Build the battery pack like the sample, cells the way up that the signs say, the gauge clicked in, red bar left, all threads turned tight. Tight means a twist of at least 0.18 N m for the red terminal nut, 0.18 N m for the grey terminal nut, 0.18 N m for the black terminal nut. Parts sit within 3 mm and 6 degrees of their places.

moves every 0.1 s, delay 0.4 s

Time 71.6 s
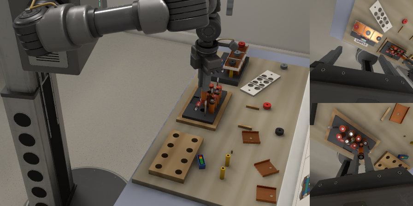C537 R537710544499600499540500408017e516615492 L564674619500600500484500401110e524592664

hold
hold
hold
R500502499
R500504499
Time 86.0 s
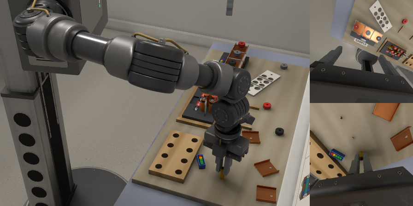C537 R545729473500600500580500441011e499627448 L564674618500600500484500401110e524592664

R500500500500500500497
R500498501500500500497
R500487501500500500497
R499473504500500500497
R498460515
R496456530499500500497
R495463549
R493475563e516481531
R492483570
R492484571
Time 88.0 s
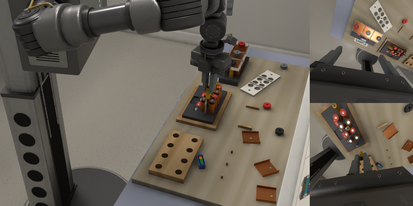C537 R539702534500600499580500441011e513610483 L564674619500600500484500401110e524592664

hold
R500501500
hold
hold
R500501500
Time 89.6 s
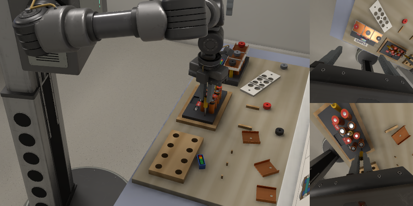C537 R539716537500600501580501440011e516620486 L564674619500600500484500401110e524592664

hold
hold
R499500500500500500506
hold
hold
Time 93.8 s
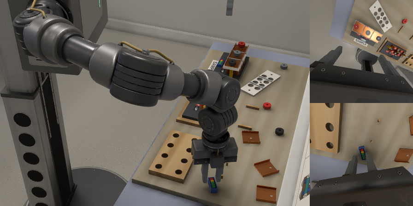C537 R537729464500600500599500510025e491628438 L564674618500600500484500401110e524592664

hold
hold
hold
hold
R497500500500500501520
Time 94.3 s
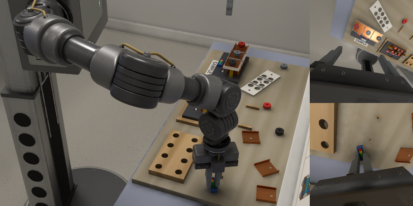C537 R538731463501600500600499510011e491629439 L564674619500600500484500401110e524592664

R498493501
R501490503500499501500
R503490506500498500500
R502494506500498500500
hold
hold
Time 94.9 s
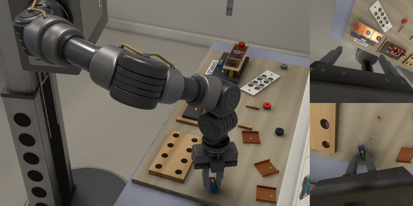C537 R537731463500600500600500510031e491629438 L564674618500600500484500401110e524592664

hold
R500509501
R500516502500499500479
R500515502
R501507500
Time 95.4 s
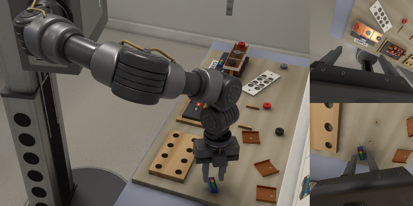C537 R538728465500600500599500512031e492627439 L564674619500600500484500401110e524592664

hold
hold
hold
hold
R500500500500500500490
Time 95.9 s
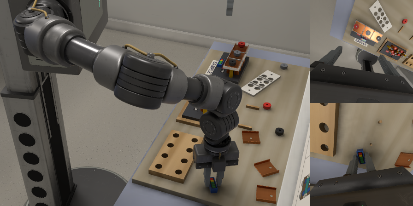C537 R538733465500600500599500513017e493630440 L564674618500600500484500401110e524592664

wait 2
R500487503500501500500
R499474509500502500500
R498462526500504500500
R496460543500506500500
R496466559500509500500
R495475566500510501500e523484532
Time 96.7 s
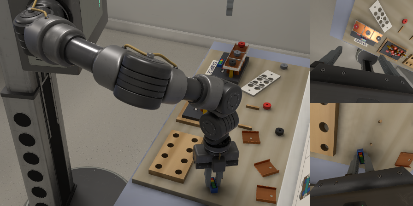C537 R538732465500600500599500512017e493630440 L564674618500600500484500401110e524592664

R495484571500511501500e528489540
R495488571500511501500e528492543
R495491571500511500500e527496545
R494491571500511500500e526497550
R494492572500511500500e524498553
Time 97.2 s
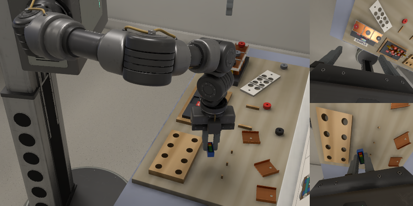C537 R537715487500600500600500501017e498620447 L564674618500600500484500401110e524592664

R494494572501511500500e520492558
R495498572501511500500e517491563
R495504570500511500500e515499563
R495516565500510499500e513513560
R495528555500509499500
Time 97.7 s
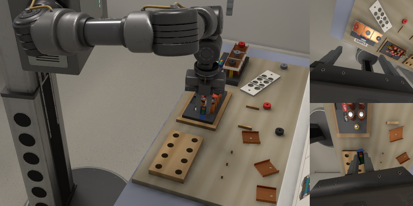C537 R534710521500600499598500483017e511618471 L564674618500600500484500401110e524592664

R497533536501506500500
R498532519501503500500
R499523506
R499514501
R500506499
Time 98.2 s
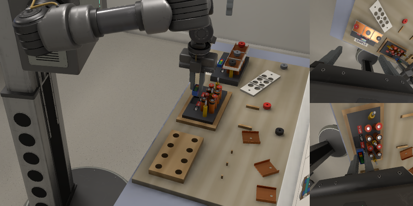C537 R532715553500600499594500466017e518620500 L564674619500600500484500401110e524592664

R500504500
hold
R500501500
hold
R500500499
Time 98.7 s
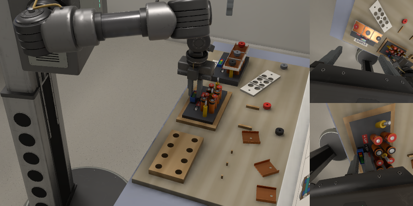C537 R532725558500600500593500463017e520628506 L564674618500600500484500401110e524592664

hold
R500501500
R501502501500501500500
R501504501
R501505501
R500507500
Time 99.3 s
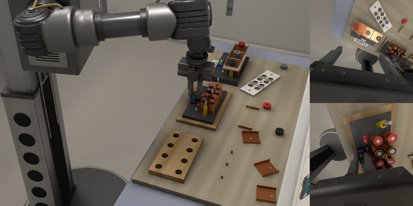C537 R532726558500600500593500463017e520629506 L564674619500600500484500401110e524592664

R500509500
R500511499
R500513500
R500515499
hold
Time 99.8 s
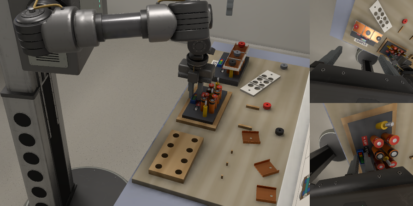C537 R532728559500600500593500463017e520630506 L564674619500600500484500401110e524592664

R499515499
hold
hold
R499509499
R499505499
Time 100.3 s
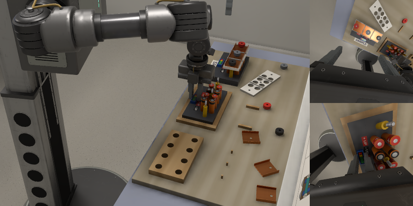C537 R532729559500600500593500462017e520631507 L563673619500600500484500401110e524592664

R499502499
R499500499
R499499499
hold
hold
hold
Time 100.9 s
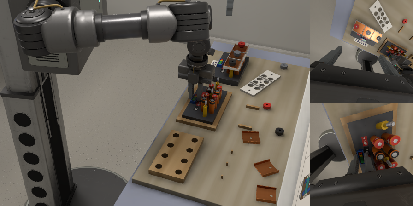C537 R532729559500600500593500462017e520631506 L564674619500600500484500401110e524592664

L504507495500510500462
R500500500500500501510 L510515490500522500500
R500500500500500501506 L517525483500536500500
R500498500 L523531478500545500500e516513470
R500486500 L525536477500551500500
R500471500 L526537476500553500500e517523467
R500456499 L526537476499554499500e518530467
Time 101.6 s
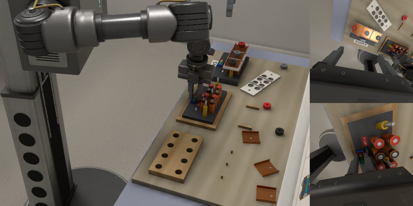C537 R532729559500600500593500463017e520631506 L566676617500600500471500404094e525593662

R499448496 L526537475499555499500e517533465
R495452479 L526537476500555499500e515536463
R491463460 L526538475500555499500e513539461
R488477440500500500500 L526541474500554500500e510544457
R487485430 L526544474500553500500e507549452
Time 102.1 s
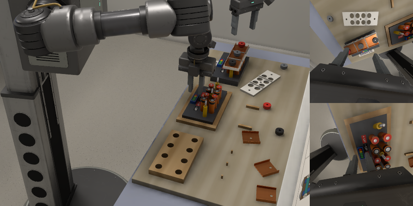C537 R532719559499600500593501463023e519624505 L577693606499600500410499456072e534603646

R485491425 L522548479500545499500e503554455
R484492425 L517548485500534499500e499551460
R484492426e465483436 L509539492500519499500e497539474
R483491425e458480439 L504527497500509499500
R483490426e455486442 L501512500
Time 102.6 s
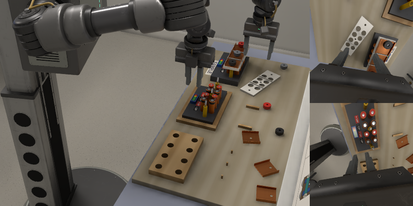C537 R528703539500600500593500463023e514611483 L590712594499600500410499544072e539623625

R484491428e453496443
R486492433
R488493441
R491495457
R494496472
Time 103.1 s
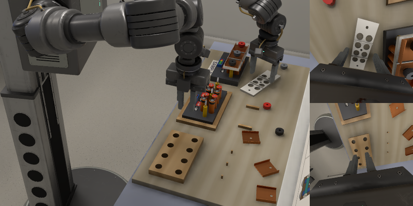C537 R520698502500600500593500463023e496605452 L594728590499600500429499571072e538639613

R497498487
hold
hold
hold
L500508500
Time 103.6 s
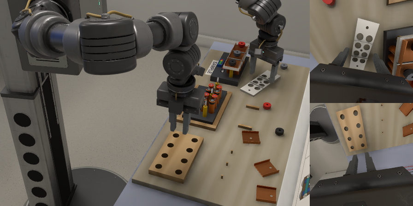C537 R514695477500600501593500463023e477606433 L594728590500600500429500571072e538639613

L500516500
L500518500
L501514500500501500482
L500508500
L500504500
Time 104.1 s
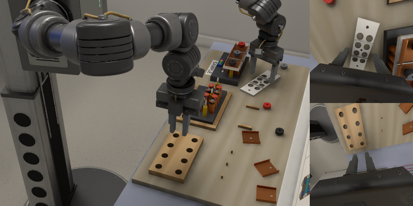C537 R514695476500600500593500463023e476606433 L595729590500600500429500571072e538640613

hold
L500501501500499500494
L500501501500499500493
L500501500500500500504
hold
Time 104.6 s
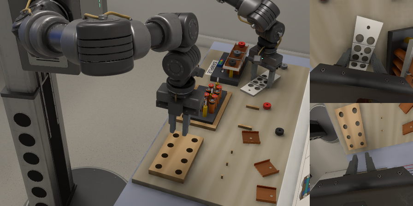C537 R514695476500600500593500463023e476606433 L595735590500600500430500571058e538645611

hold
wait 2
L499488500
L496474498500499500500
L489456491499497500500
L477449483500494500500
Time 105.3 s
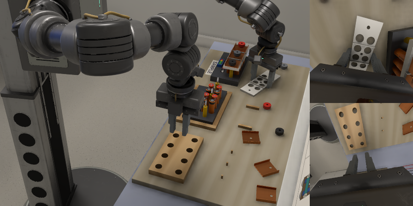C537 R514695476500600500593500463023e476606433 L595735590500600500429499571058e537645611

L464454473500492500500
L453466464500489500500
L447479459500488501500e498478505
L446485458500487501500e496480495
L444489457500487501500e494479486
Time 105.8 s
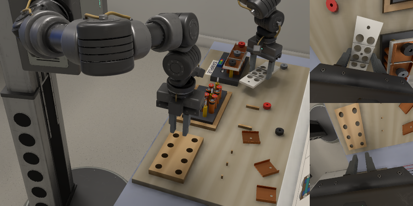C537 R514695476500600500593500463023e476606433 L591721587500600500427500568058e539633618

L444489457500486501500e494485481
L447490460500487501500e494489478
L454493465500489501500e493490477
L466502474500492501500e494494480
L479510484500495501500e497502486
